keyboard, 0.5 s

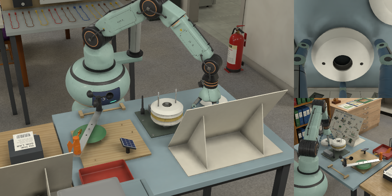R 274 953 1528, 0 100 0, 99 -1 -15, 142, tips 0 -82 147, 71 41 147, -71 41 147. Base. Camera 979, 0 49 87, 100 0 0

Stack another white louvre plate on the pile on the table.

> a38 r90 s8 index 0 0 -1 middle 0 0 -1
